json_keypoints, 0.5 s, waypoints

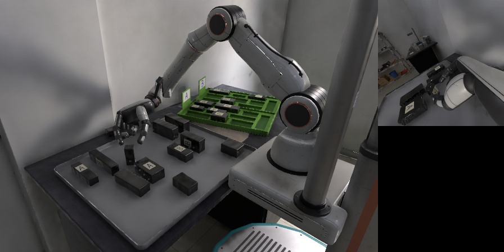R 554 289 75, -66 53 -53, 63 78 0, 27, tips 21 33 176, 22 101 178, 9 62 105, -14 57 94, -31 55 85. Camera -193 732 573, 62 -63 -46, -71 -70 0
{"arm": {"points": [633.3, 224.7, 138.3, 539.4, 270.3, 74.6, 568.9, 307.0, 74.8], "thumb": [21.1, 32.7, 176.1], "index": [21.5, 100.6, 177.8], "middle": [9.1, 61.6, 105.1], "ring": [-13.8, 57.1, 94.0], "little": [-30.5, 55.4, 84.6]}}

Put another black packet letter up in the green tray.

{"arm": {"points": [605.8, 244.3, 120.0, 512.5, 291.5, 56.2, 543.7, 328.6, 56.5], "thumb": [21.1, 32.0, 176.1], "index": [21.5, 101.4, 177.8], "middle": [8.9, 61.8, 105.4], "ring": [-13.8, 57.2, 94.1], "little": [-30.5, 55.7, 84.3]}}
